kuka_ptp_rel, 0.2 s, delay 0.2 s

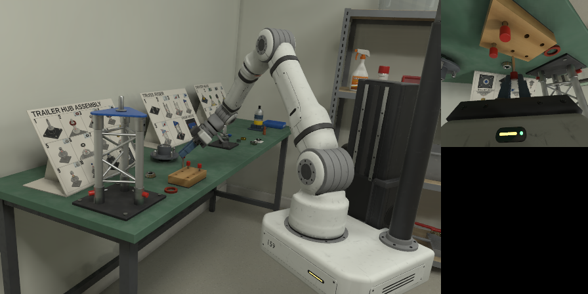R joints 95 37 102 65 49 -124, 158 -596 105, 66 -25 -71, 34 94 -1, 14. Torso joints 448. Base. Camera 764 584 490, -53 -81 -26, -84 53 7

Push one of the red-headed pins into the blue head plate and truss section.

PTP_REL {A1 -0.37, A2 -0.37, A3 -3.78, A4 -4.17, A5 3.93, A6 12.57}
GRIP(0.0)
